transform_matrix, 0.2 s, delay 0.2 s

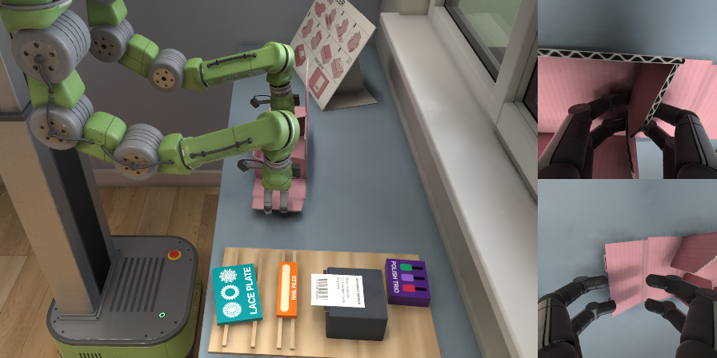R 507 -164 785, 1 25 -97, 8 96 26, 46, tips 18 -31 130, 18 31 131, -18 31 131, -18 -23 129. L 534 154 750, 12 0 -99, 4 100 0, 0, tips 15 11 132, 18 -4 137, -18 -4 135, -18 11 137. Base. Camera 501 -1108 1623, -1 77 -64, 100 1 0
right matrix: -0.997 0.075 0.015 0.507 0.077 0.964 0.255 -0.164 0.005 0.255 -0.967 0.785; gripper: 0.046; thumb: 0.018 -0.031 0.130; index: 0.018 0.031 0.131; middle: -0.018 0.031 0.131; ring: -0.018 -0.023 0.129
left matrix: -0.992 0.043 0.121 0.534 0.043 0.999 -0.004 0.154 -0.121 0.002 -0.993 0.750; gripper: 0.000; thumb: 0.015 0.011 0.132; index: 0.018 -0.004 0.137; middle: -0.018 -0.004 0.135; ring: -0.018 0.011 0.137
base: 0.000 0.000 0.000

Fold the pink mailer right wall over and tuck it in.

right matrix: -0.997 0.077 0.016 0.507 0.078 0.971 0.227 -0.173 0.002 0.227 -0.974 0.771; thumb: 0.018 -0.031 0.131; ring: -0.018 -0.030 0.131
left matrix: -0.993 0.052 0.108 0.531 0.052 0.999 -0.004 0.155 -0.108 0.002 -0.994 0.733; thumb: 0.015 0.006 0.130; index: 0.018 -0.003 0.140; middle: -0.018 0.007 0.130; ring: -0.018 -0.007 0.129
